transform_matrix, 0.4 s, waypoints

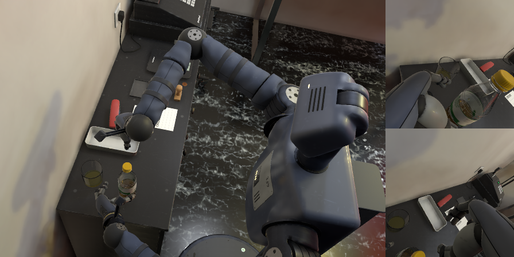R 527 -170 315, 2 -1 -100, 48 -87 2, 46, tips 15 16 124, 23 77 125, 6 77 125, -10 40 66, -22 39 59. L 527 -81 112, -28 -80 -53, -96 25 14, 96, tips 15 8 124, 24 -103 125, 6 -102 126, -10 -40 66, -22 -39 59. Camera 348 472 1281, -3 -60 -80, -98 -14 14
right matrix: 0.874 0.485 0.016 0.527 0.485 -0.874 -0.010 -0.170 0.009 0.017 -1.000 0.315; gripper: 0.046; thumb: 0.015 0.016 0.124; index: 0.023 0.077 0.125; middle: 0.006 0.077 0.125; ring: -0.010 0.040 0.066; little: -0.022 0.039 0.059
left matrix: -0.019 -0.959 -0.283 0.527 -0.545 0.247 -0.801 -0.081 0.838 0.139 -0.527 0.112; gripper: 0.096; thumb: 0.015 0.008 0.124; index: 0.024 -0.103 0.125; middle: 0.006 -0.102 0.126; ring: -0.010 -0.040 0.066; little: -0.022 -0.039 0.059

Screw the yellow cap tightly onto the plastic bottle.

right matrix: 0.874 0.485 0.016 0.527 0.485 -0.874 -0.011 -0.170 0.009 0.017 -1.000 0.315; middle: 0.007 0.078 0.125; ring: -0.010 0.041 0.066; little: -0.021 0.039 0.059
left matrix: -0.020 -0.959 -0.284 0.548 -0.544 0.249 -0.801 -0.022 0.839 0.138 -0.527 0.130; index: 0.024 -0.103 0.126; middle: 0.006 -0.103 0.126; little: -0.021 -0.039 0.059
